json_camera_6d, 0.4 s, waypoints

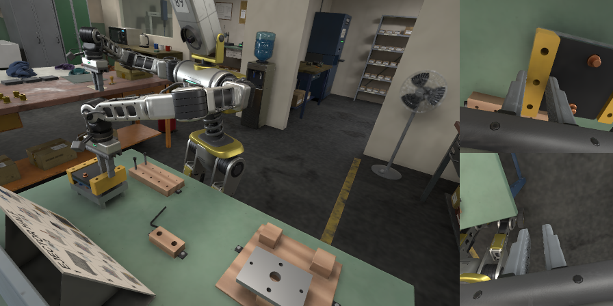R -574 -287 1056, -8 88 47, -82 -33 47, 17. L -401 61 788, -9 88 48, -86 -31 40, 26. Base. Camera 590, 9 -88 -47
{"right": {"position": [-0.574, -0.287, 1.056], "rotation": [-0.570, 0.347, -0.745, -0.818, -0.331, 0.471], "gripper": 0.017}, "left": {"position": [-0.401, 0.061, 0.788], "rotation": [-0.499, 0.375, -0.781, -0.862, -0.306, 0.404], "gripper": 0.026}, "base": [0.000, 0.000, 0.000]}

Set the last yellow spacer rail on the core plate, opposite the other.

{"right": {"position": [-0.573, -0.287, 1.057], "rotation": [-0.570, 0.346, -0.745, -0.818, -0.331, 0.471], "gripper": 0.017}, "left": {"position": [-0.401, 0.065, 0.792], "rotation": [-0.499, 0.374, -0.782, -0.862, -0.307, 0.404], "gripper": 0.000}, "base": [0.000, 0.000, 0.000]}
